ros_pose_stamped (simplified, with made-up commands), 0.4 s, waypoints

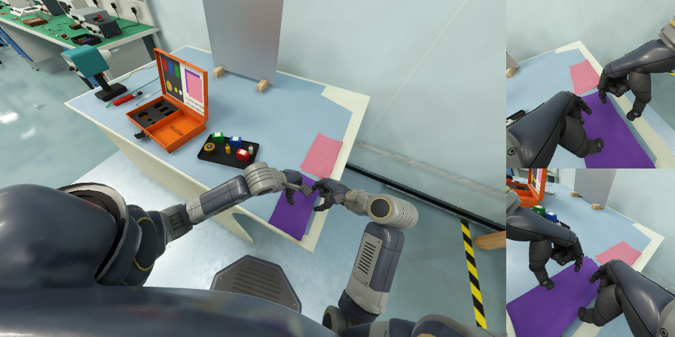R 402 -114 76, -9 35 -93, 97 24 0, 34, tips 15 13 124, 15 80 126, 6 44 74, -10 40 66, -21 39 60. L 401 -48 76, -9 -35 -93, -97 24 0, 34, tips 15 -13 124, 15 -80 125, 6 -43 74, -10 -41 66, -21 -39 59. Base. Camera 101 21 615, 55 16 -82, 28 -96 0
right_pose: {position: {x: 0.4019, y: -0.1144, z: 0.0756}, orientation: {x: -0.606, y: -0.774, z: -0.111, w: 0.143}}
right_gripper: {position: 0.0339}
right_thumb: {thumb_x: 0.0146, thumb_y: 0.0131, thumb_z: 0.1243}
right_index: {index_x: 0.0148, index_y: 0.0803, index_z: 0.1256}
right_middle: {middle_x: 0.0061, middle_y: 0.0437, middle_z: 0.0741}
right_ring: {ring_x: -0.0100, ring_y: 0.0402, ring_z: 0.0658}
right_little: {little_x: -0.0213, little_y: 0.0392, little_z: 0.0596}
left_pose: {position: {x: 0.4013, y: -0.0476, z: 0.0760}, orientation: {x: 0.604, y: -0.775, z: 0.114, w: 0.145}}
left_gripper: {position: 0.0335}
left_thumb: {thumb_x: 0.0152, thumb_y: -0.0134, thumb_z: 0.1244}
left_index: {index_x: 0.0148, index_y: -0.0805, index_z: 0.1250}
left_middle: {middle_x: 0.0064, middle_y: -0.0433, middle_z: 0.0738}
left_ring: {ring_x: -0.0095, ring_y: -0.0405, ring_z: 0.0660}
left_little: {little_x: -0.0213, little_y: -0.0389, little_z: 0.0594}
base: {forward: 0.0000, left: 0.0000, turn_left: 0.000}

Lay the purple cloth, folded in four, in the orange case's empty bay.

right_pose: {position: {x: 0.4020, y: -0.1155, z: 0.0752}, orientation: {x: -0.607, y: -0.774, z: -0.107, w: 0.142}}
right_gripper: {position: 0.0329}
right_thumb: {thumb_x: 0.0150, thumb_y: 0.0141, thumb_z: 0.1244}
right_index: {index_x: 0.0148, index_y: 0.0804, index_z: 0.1256}
right_middle: {middle_x: 0.0061, middle_y: 0.0435, middle_z: 0.0740}
right_ring: {ring_x: -0.0101, ring_y: 0.0402, ring_z: 0.0657}
right_little: {little_x: -0.0211, little_y: 0.0394, little_z: 0.0597}
left_pose: {position: {x: 0.4016, y: -0.0488, z: 0.0757}, orientation: {x: 0.604, y: -0.775, z: 0.115, w: 0.146}}
left_thumb: {thumb_x: 0.0152, thumb_y: -0.0135, thumb_z: 0.1244}
left_index: {index_x: 0.0151, index_y: -0.0806, index_z: 0.1253}
left_middle: {middle_x: 0.0064, middle_y: -0.0433, middle_z: 0.0740}
left_ring: {ring_x: -0.0096, ring_y: -0.0407, ring_z: 0.0660}
left_little: {little_x: -0.0209, little_y: -0.0390, little_z: 0.0592}
base: {forward: 0.0038, left: 0.0790, turn_left: -0.138}
